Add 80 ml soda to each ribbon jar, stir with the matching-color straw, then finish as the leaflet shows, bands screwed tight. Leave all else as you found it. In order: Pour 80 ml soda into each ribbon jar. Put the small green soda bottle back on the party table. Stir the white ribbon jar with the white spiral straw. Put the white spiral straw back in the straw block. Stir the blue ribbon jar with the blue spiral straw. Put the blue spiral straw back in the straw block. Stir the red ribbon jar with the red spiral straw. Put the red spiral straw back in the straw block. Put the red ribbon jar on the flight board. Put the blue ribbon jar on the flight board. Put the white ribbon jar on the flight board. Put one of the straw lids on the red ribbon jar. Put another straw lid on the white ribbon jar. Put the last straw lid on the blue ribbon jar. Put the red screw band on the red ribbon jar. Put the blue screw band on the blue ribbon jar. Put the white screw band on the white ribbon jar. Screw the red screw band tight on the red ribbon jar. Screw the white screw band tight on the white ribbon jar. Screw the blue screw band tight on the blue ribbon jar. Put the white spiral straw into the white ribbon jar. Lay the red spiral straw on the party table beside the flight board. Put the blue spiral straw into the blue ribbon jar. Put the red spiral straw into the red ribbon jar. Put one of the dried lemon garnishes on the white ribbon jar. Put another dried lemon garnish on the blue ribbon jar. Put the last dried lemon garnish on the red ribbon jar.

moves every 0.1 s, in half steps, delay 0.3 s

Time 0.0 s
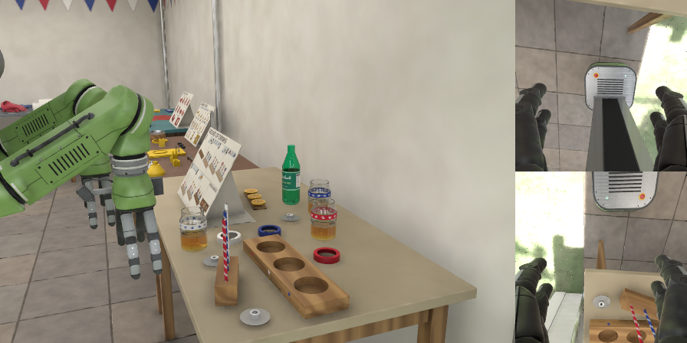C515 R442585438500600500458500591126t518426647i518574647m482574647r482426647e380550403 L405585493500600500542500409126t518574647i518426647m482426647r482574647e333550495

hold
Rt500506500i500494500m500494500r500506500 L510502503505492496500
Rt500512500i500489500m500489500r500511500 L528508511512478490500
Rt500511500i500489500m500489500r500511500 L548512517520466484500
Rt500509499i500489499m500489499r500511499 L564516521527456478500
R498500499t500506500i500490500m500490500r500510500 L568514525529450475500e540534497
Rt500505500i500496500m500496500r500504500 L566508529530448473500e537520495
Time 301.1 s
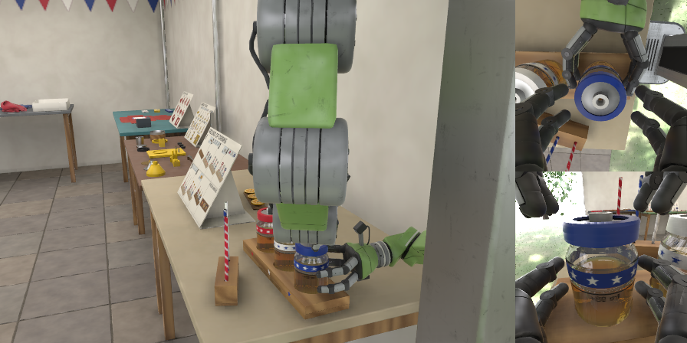C515 R528618482404511475474500597088t518448647i518552647m482552647r482448646e603575435 L526597482500600500537500407080t519548646i518453647m482452646r482548646e514556413

Ri500495500r500506500 L498520504t500495500m500505500r500495500
Rt500502500i500495500m500496500r500506500 L499518502t500495500i500505500m500505500r500495500
Ri500495500m500496500r500505500 L499510502t500495500i500505500m500505500r500495500
Rt500502500i500495500m500496500r500505500 Lt500495500i500505500m500505500r500495500
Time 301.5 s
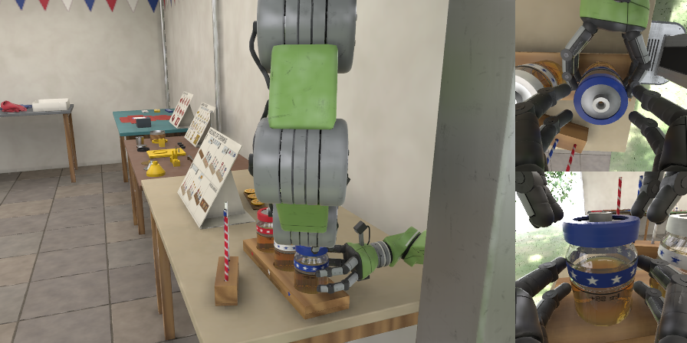C515 R528618482404511475475500597080t518452647i518548647m482549647r482453646e604575435 L526599482500600500537500407072t519544646i518456647m482456646r482544646e514557413

Rt500503500i500500501m500496500r500501500 Lt500495500i500505500m500505500r500495500
Rt500503500i500501500m500501500 Lt500495500i500505500m500505500r500495500
Rt500504500m500501500 Lt500499500i500502500m500502500r500498500
Rt500500499m500500499 Lt500490499i500515498m500516498r500485498
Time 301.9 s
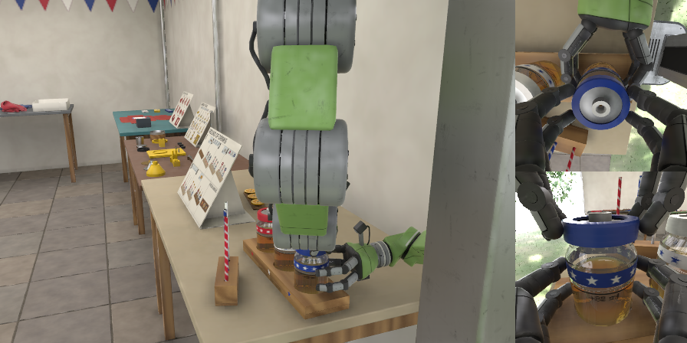C515 R528618482404511475475500597076t518454647i518546647m482546647r482457646e604575435 L526601482500600500537500407062t519539646i518461647m482460646r482539646e513558412

Rt500509499i500485499m500485499r500515499 Lt500480496i500530493m500530493r500471493
Rt500520497i500470496m500470495r500530495 Lt500473493i500539487m500539488r500462488
Rt500528495i500460491m500460491r500539490 L498500504500504500500
Ri500462491 L499502502500526500500
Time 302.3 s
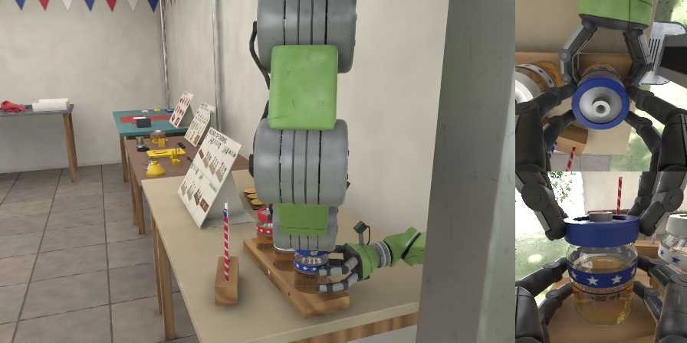C515 R528618482404511475475500597075t518456646i518547647m482546647r482457646e604575435 L526601482500600500537500407058t519537646i518463647m482462647r482537647e513558412

L499504502500554500500
L499506502500578500500t499475493
L498506504500594500500
L498506504500600500500
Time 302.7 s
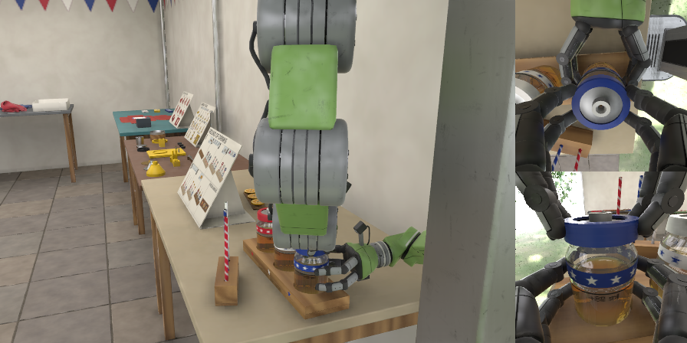C515 R528618482404511475474500597070t518458646i518544647m482544647r482459646e603575435 L526601482500600500524500403056t519536646i518464647m482463646r482536646e513558412

L501506503500602500500
L500504504500602500500
L498504504500602500500
L498504504500604500500
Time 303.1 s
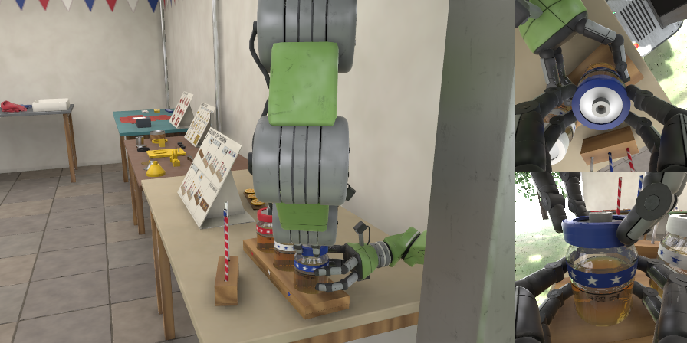C515 R528618482404511475475500597070t518458646i518544647m482544646r482459646e603575435 L526601482500600500456500410056t519536646i518464646m482463646r482536646e513556412

L501504503500604500500
L501504503500602500500
L500504504500602500500
L500504504500602500500
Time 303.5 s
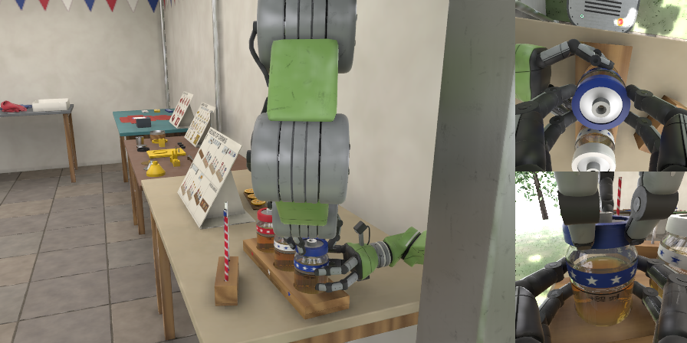C515 R528618482404511475475500597070t518458646i518544647m482544646r482459646e603575435 L526602482500600500406500466056t519536646i518464646m482463646r482536646e513553411

L501504503500602500500
L501504503500604500500
L501504503498604499500
L501502503498602499500
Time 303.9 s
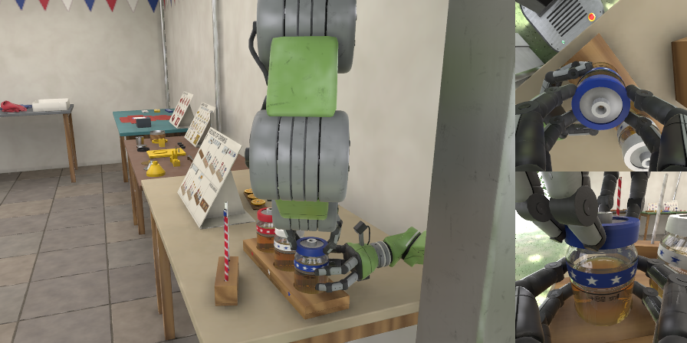C515 R528618482404511475475500597070t518458646i518544647m482544646r482459646e603575435 L526602482500600500408500540056t519536646i518464646m482463646r482536646e513550411

L501504503500602500500
L501504503501602498500
L501504503500602500500
L501504503500602500500
